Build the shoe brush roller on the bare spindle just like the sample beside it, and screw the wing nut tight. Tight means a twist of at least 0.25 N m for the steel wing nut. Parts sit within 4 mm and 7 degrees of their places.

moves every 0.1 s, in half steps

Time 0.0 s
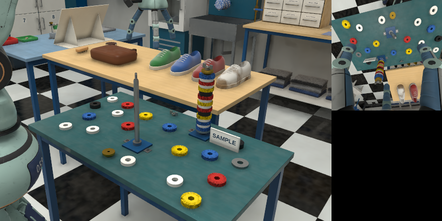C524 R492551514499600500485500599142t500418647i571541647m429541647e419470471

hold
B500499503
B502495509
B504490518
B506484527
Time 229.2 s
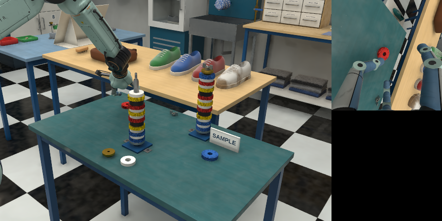C524 R456625589495575566564451559093t500485647i571541647m442533647e418513506

R485566567
R489554552
R494538534
R498522521
R497512512
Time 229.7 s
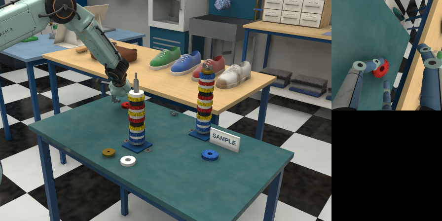C524 R454637602495574567564451559093t500485647i571541647m442533647e418527514

R500506506
R501504503
hold
hold
hold
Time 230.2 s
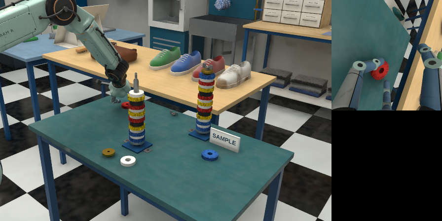C524 R454638603495574567564451559093t500485647i571541647m442533647e418528515

R500510500
R499520502
R499524502
R499520502
R500512500
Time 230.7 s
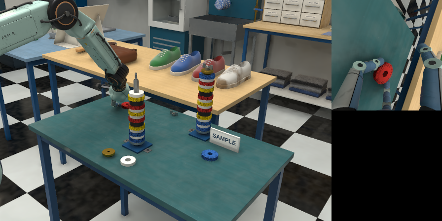C524 R453643603495574567564451559094t500485647i571541647m443534647e418532516

hold
Rm498498499
R500502500m497498499
Rm505494500
Rm514488501
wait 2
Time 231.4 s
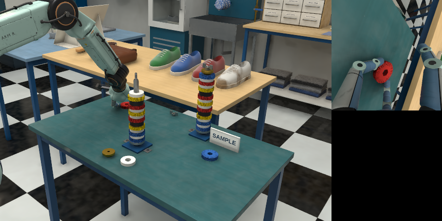C524 R453643603496574567564451559089t500483647i571541647m449530647e418532516

Rt500502499
Rt500503499
Rt500504499
Rt500505498
Rt500506498
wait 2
R501486498
R502470490500502500500
R507444473
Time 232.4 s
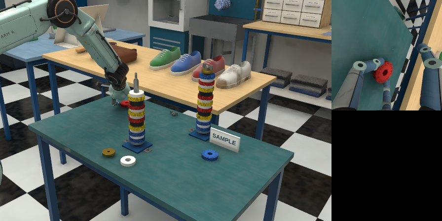C524 R454641603496574567564451559089t500485647i571541647m448530647e418529515

R510426454
R512418440
R513420432499502502500
R514422428
R517422423
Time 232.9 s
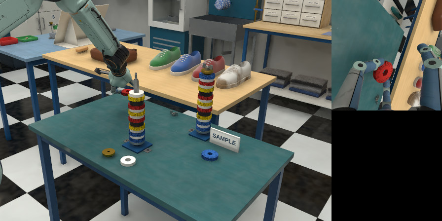C524 R457621588497574567566451557089t500485647i571541647m448530647e417508503

R516424420500502500500
R516426420
R516428420497502501500
R517428416497504501500
R517430416
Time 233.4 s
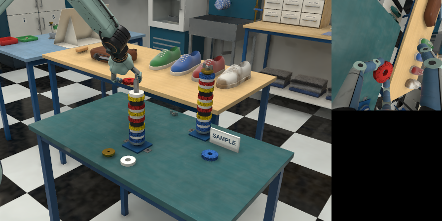C524 R462599565499574567567451555089t500485647i571541647m448530647e412490487

R517430416500504500500
R517432416499506502500
R515432415499506502500
R516432414498508499500
R516434414498512499500
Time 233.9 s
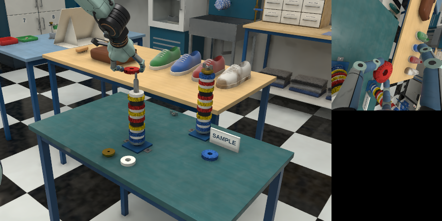C524 R467580541503574567570450551089t500485647i571541647m448530647e403478472

R517440412499512502500
R518452410499512502500
R518474419
R517494433500504500500
R514504456
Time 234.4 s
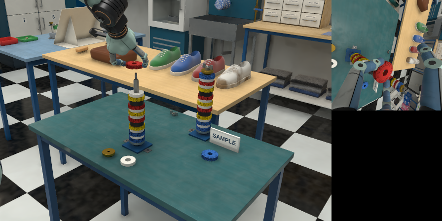C524 R471570520509574567575450545089t500485647i571541647m448530647e397472463

R508506475
R503506486497500501500
R500504494
hold
hold
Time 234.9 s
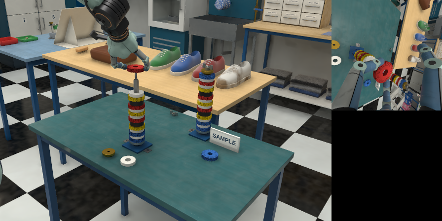C524 R472571516509574566575451545089t500485647i571541647m448530647e398472462

R500512500499500497500
R501524498500498494500
R501534498
R500540500
R500534500
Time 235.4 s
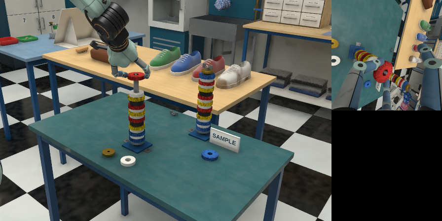C524 R472579516510574566573449545089t500485647i571541647m448529647e401474463

R500526500
R500518500
R500518500
R500520500
R500520500
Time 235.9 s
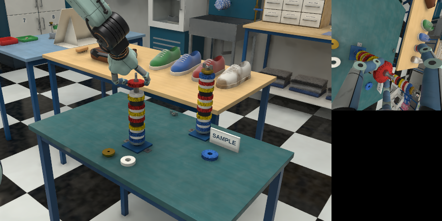C524 R473584516510574567573449545089t500485647i571541647m448529647e405476464

R500522500
R498522499
R498522499
R496518500
R497510501
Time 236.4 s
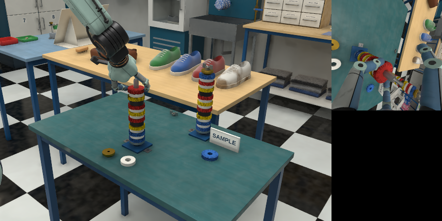C524 R472590516511574567573449545089t500486647i571541647m447530647e408478465

hold
hold
hold
Rt500498500m492504500
Rt500497500m491505499
Rt500497500m490506498
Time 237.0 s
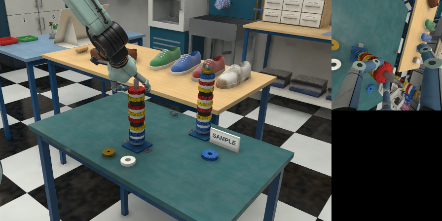C524 R472590516510574566573449545095t500483647i571541647m440533647e408478465

Rt500499500m496503499
Rt500501500m502500500
hold
Rm504498501
Rt500501500
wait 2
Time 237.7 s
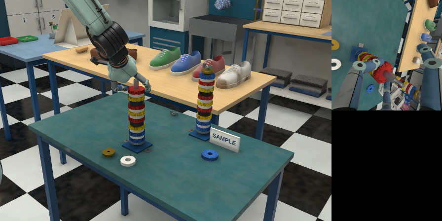C524 R472590516510574566573449545094t500484647i571541647m442533647e408478465

R498500499
R496502498
R494510489
R493520475
R493538454
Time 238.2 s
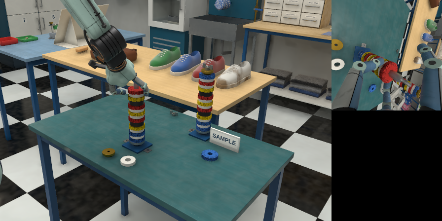C524 R471592513511574566573449545094t500484647i571541647m442533647e409479464

R489558437
R486574429499500502500
R484582433
R485590446499500502500
R485598457499500502500
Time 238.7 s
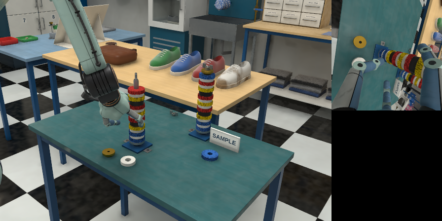C524 R467615495510574567574450545094t500485647i571541647m442533647e422488458

R487602464498500504500
R488598471500500504500
R492582477
R493562484499500502500
R496538490
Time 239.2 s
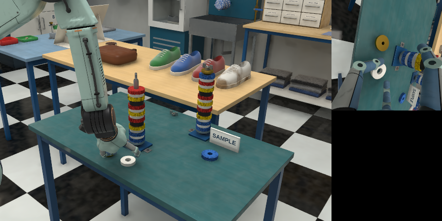C524 R464637489507574567575452545094t500485647i571541647m442533647e438505454

R499520493
R500510496
R501504498
hold
hold
R510506502
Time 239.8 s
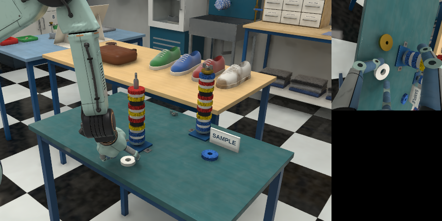C524 R464639488508574567575452545094t500485647i571541647m442533647e439508454

R516514502
R514520502
R508520501
R504514500
hold
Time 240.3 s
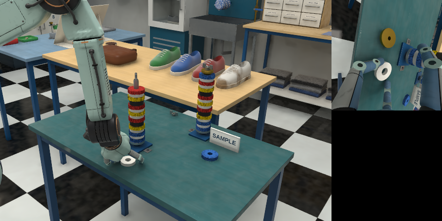C524 R467643488508574567575451545093t500485647i571541647m444535647e442512454

R499504502m495497499
Rm493495499
Rm504491500
Rm514487501
hold
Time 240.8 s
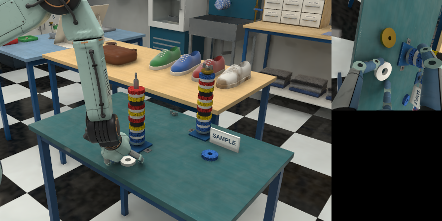C524 R468643488508574567574451545092t500484647i571541647m445534646e442512454

hold
Rm505492500
Rm505492500
Rm507491499
Rm508491499
hold
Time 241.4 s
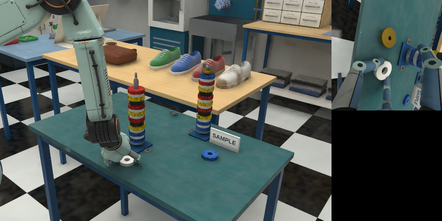C524 R468643488508574567575451545082t500484647i571541647m458525647e442512454

hold
R497486501
R497468501
R501438503t500503499m507493499
R502412505500498500500t500506498m509492499
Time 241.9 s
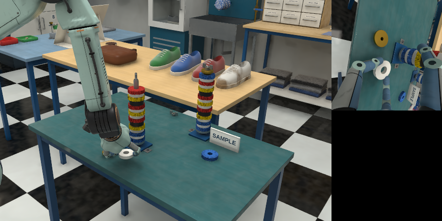C524 R468633489508574567575452545082t500482648i571541647m458522647e438506454

R503396510t500508496m509491498
R504390512500498500500
R504390512
R505390515500496500500t500501500
R506390518t500501501
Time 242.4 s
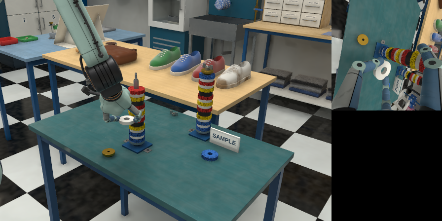C524 R468603492506575566574451547082t500483647i571541647m457521647e419485456

R508390518502496501500t500502501
R509392521502494501500t500506499
R509394525500492500500t500510496
R512404544500494500500t500513494
R515422563502496501500
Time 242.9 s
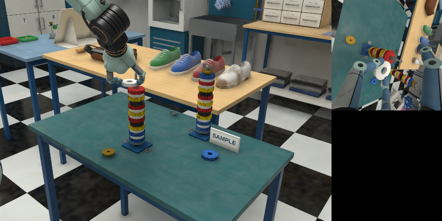C524 R471576501503575566571452551081t500485647i571541647m456522647e402474458

R515452573502496501500
R513478568
R508494549
R504500528
R503502514
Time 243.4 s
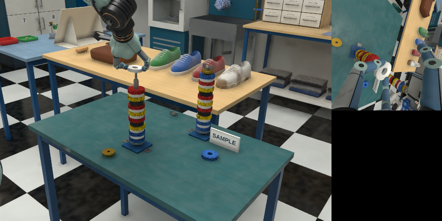C524 R473571514502574567571452552080t500487646i571541647m455522647e401474462

R501500507
R501500503
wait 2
R500500500
hold
R500502500500496496500
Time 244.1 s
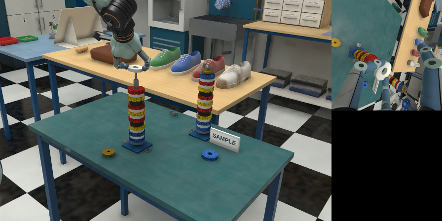C524 R473571515502574567570451552080t500487646i571541647m455522647e401474462

R500506500500492494500
R500512500500488489500
R501518498501486487500
R498530499499490491500
R500542500499496497500
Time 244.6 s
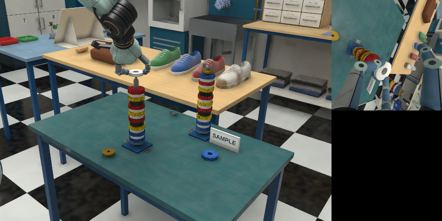C524 R473577515502574567561446558080t500488646i571541647m455522647e404475462

R500540500
R501532498
R500528500
R500526500
R498524499
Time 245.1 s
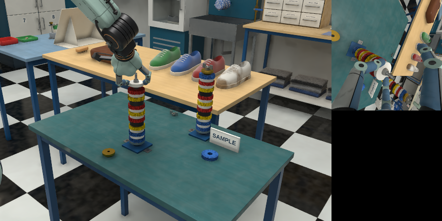C524 R473585515502574567561446558080t500488646i571541647m455522647e409479464

R496520500
R496512500
hold
hold
hold
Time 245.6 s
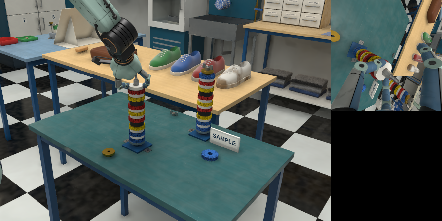C524 R473588515502574567561446558080t500488646i571541647m455523647e410479464

Rt500496500m487507499
Rt500495500m484509498
Rt500494500m484509498
Rt500497501m491506499
Rt500500501m499503501
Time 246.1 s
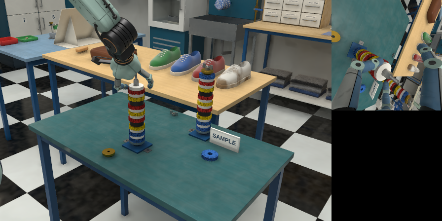C524 R473588515502574567561446558097t500483646i571541647m438533645e410479464

Rt500502501m503501501
hold
hold
hold
R505490489
R512478477
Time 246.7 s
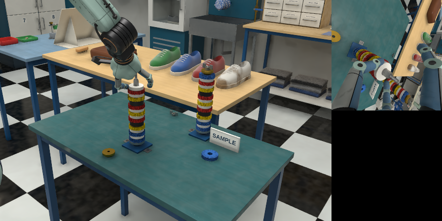C524 R473587515502574567561446558094t500485647i571541647m441533646e410479463

R528466458
R544466445500502500500
R566490445499506502500
R581522455499508502500
R585552472501508503500
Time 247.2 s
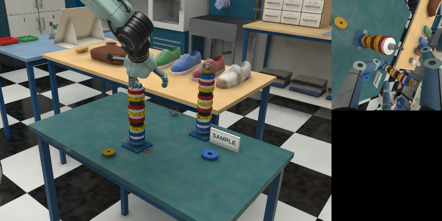C524 R487583501503574567563447556094t500485647i571541647m441533646e416483458

R582568484501508503500
R578578493499508502500
R574582498499510502500
R571588501499512502500
R570590503500512500500
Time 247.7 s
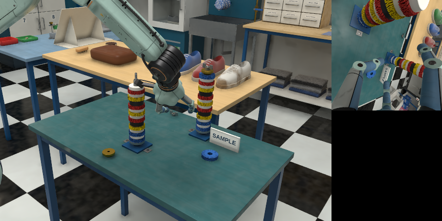C524 R506602499505574567569449552094t500485647i571541647m441533646e436503457

R568588502502514501500
R568588502501516503500
R568590502501516503500
R566588503500514500500
R556578501500510500500
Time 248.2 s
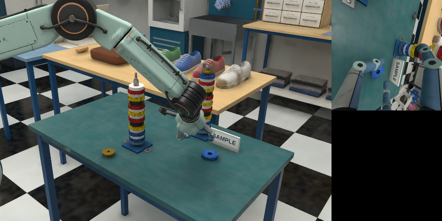C524 R525626499511574566576451543094t500485647i571541647m441533646e449529456

R543562500
R528538501501504498500
R514522502
R508510501
R504506502
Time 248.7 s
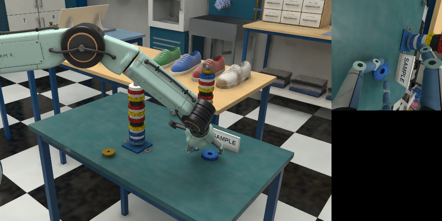C524 R533638499513574566577451540094t500485647i571541647m441533646e452543456

R502502501
hold
hold
R506510502
R509518504
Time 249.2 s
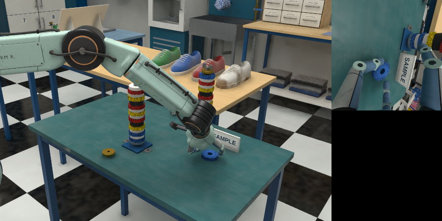C524 R534639499513574566577451540094t500485647i571541647m441533646e453545456

R505524504
R504522502
R500514500
R500504500
Rm500499501
Rm501499501
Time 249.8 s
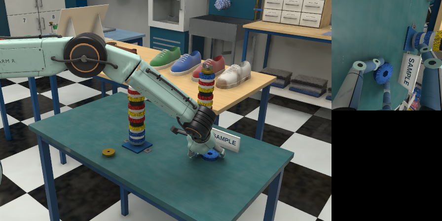C524 R535643500514574565577451540094t500485647i571541647m442534647e453549456

Rm508494501
Rm516490501
Rm514491501
Rm510493501
hold
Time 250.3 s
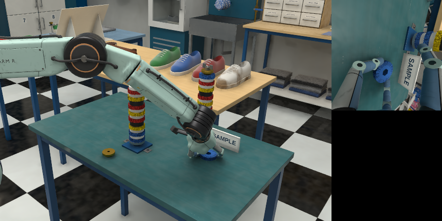C524 R535643500514574566577451540089t500483647i571541647m449530648e453549456

Rt500503499
hold
Rt500505498
Rt500506498
Rt500506497
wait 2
R500486500
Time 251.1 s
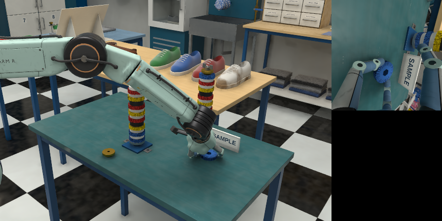C524 R535643500514574566577451540088t500485646i571541647m449531648e453549456

R496470500500498500500
R483444504500492500500
R472424506499488502500
R460412507499484502500
R451410510500480500500
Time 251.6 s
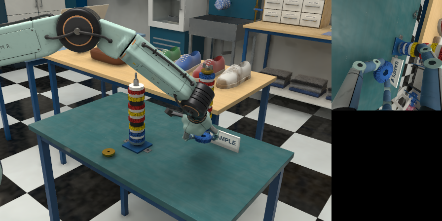C524 R529627501508574566574451546088t500485646i571541647m449531648e450533457

R445412512500478500500
R443412513499476502500
R438414513499474502500
R438414513501472503500
R438416513501472503500
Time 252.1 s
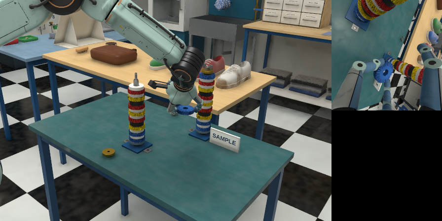C524 R512601504493574567561450562088t500485646i571541647m449531648e442512459

R436416515499472502500
R436416515499472502500
R435416516499472502500
R435420516499478502500
R430422517499482502500
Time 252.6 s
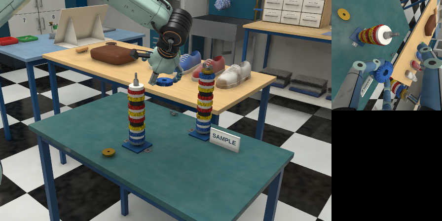C524 R494579508478575563546451574088t500485646i571541647m449531648e430496461

R422434516499486502500
R415450517501488503500
R422474516502490501500
R439494512
R459504509499496502500
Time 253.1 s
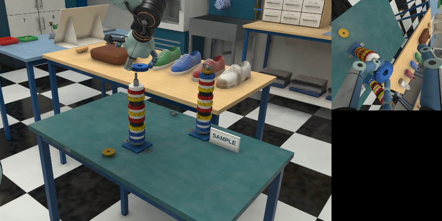C524 R476570512474574562540450577088t500485646i571541647m449531648e416483463

R478504506
R490504503
R494502500
hold
hold
hold
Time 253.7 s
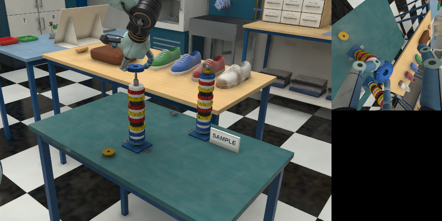C524 R472571512473574561540451578088t500485646i571541647m449531648e414482463

R500506500502502496500
R499516502502506494500
R500532500500506494500
R500544500
R500540500
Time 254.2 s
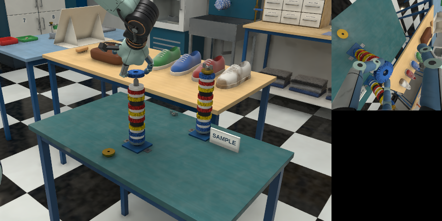C524 R472578512477575562540449576088t500485646i571541647m449531648e414482463

R500530500
R500522500
R500520500
R498514499
R496510498
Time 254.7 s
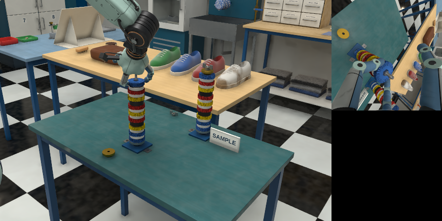C524 R472584512477575562540449576088t500485646i571541647m449531648e417484464

R496506498
hold
hold
hold
Rt500490499m493504500
Rt500492497m492505499
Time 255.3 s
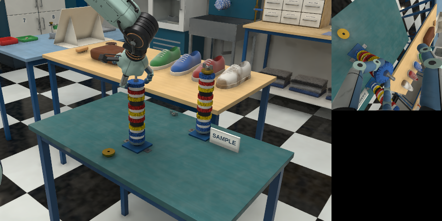C524 R472585512478575562540449576090t500485645i571541647m447532648e417484464

Rt500492497m490506499
Rt500489501m492504499
Rt500491503m494502499
Rm497500500
Rt500499502m499500500
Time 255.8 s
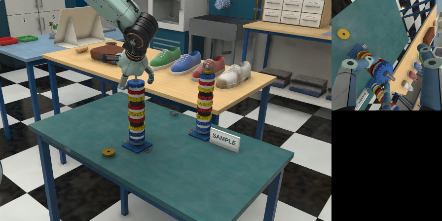C524 R472585512477575562540449576109t500470645i571541647m435538647e417484464

hold
hold
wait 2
R508492492t500490500i490494500m510494500
R515482478
R524468458496494498500i491494500m509494500
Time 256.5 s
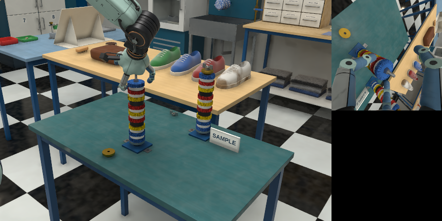C524 R473583510477575562540449576101t500462647i562536647m443533647e417484463

R531462441493488497500i491494500m510494500
R524474436487482495500i490494500m510494500
R511492437483476493500i490495500m510495500
R495514448480472490500i490495500m510494500
R483532458480470490500i490495500m510494500
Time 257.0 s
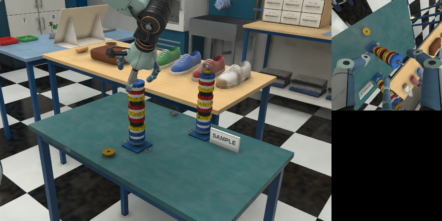C524 R477579494472583548523457587082t500460647i549528647m457525647e418484459

R474546468481470488500i490494500m509495500
R467556476482470486500i490494500m504498500
R463562480482470486500t500503499i497498499m503498499
R459568483483470484500t500509498i491495498m511494497
R458574487483470484500t500502500i497498500m503498500
